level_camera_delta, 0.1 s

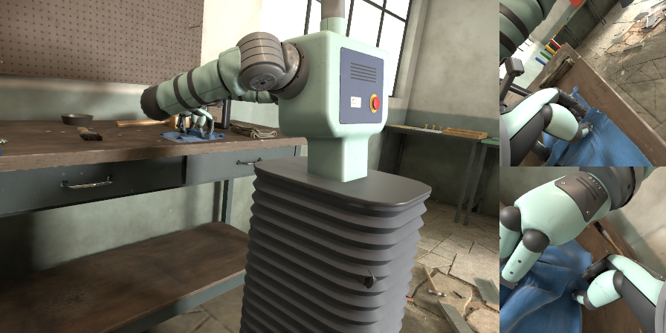R -227 192 1293, -3 100 -3, -76 -5 -65, 1, tips 13 33 103, 19 45 105, 3 47 105. L -151 193 1243, 1 100 1, -64 1 -77, 2, tips 14 -35 102, 18 -49 104, 3 -50 104. Base. Camera 1085, 2 23 97, 100 -9 0

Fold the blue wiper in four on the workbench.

R500504501500500500499t502515494i498490496m501495498 L499504500500500500498t500489496i499509497m500505499 B500500500
